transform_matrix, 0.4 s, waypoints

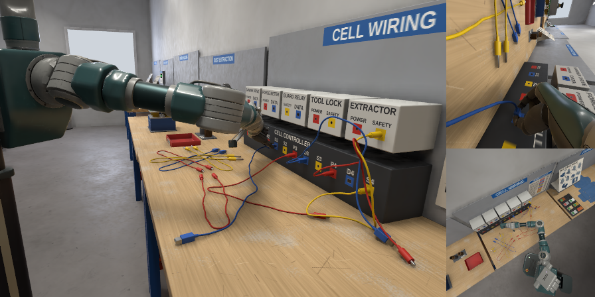R 641 -458 70, 56 -54 -63, 69 72 0, 4, tips 15 33 124, 16 59 125, 6 45 63, -10 43 55, -22 42 51. Base. Camera -406 -773 339, 87 42 -25, 44 -90 1
matrix: -0.450 0.692 0.564 0.641 0.435 0.722 -0.538 -0.458 -0.780 0.003 -0.626 0.070; gripper: 0.004; thumb: 0.015 0.033 0.124; index: 0.016 0.059 0.125; middle: 0.006 0.045 0.063; ring: -0.010 0.043 0.055; little: -0.022 0.042 0.051
base: 0.000 0.000 0.000

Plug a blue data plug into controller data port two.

matrix: -0.437 0.699 0.565 0.644 0.432 0.715 -0.550 -0.463 -0.789 0.004 -0.615 0.070; gripper: 0.000; thumb: 0.019 0.061 0.113; index: 0.020 0.032 0.113; middle: 0.006 0.045 0.062; ring: -0.010 0.043 0.056; little: -0.021 0.041 0.051
base: -0.001 -0.001 0.000
